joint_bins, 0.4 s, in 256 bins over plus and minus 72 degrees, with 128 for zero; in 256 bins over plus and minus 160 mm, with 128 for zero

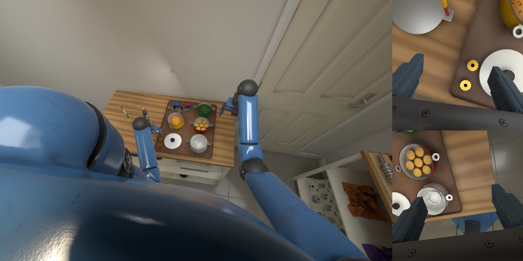R joints -26 35 84 5 -111 -163, 584 40 1136, 10 14 -99, 19 -98 -12, 94. L joints 40 -7 112 2 -84 164, 381 458 984, 29 21 -93, 41 -91 -7, 94. Torso joints 845. Base. Camera 93 20 1754, 46 21 -86, 41 -91 0

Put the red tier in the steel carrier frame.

128 128 128 128 128 128 255 128 128 128 128 128 128 255 128 138 79 126
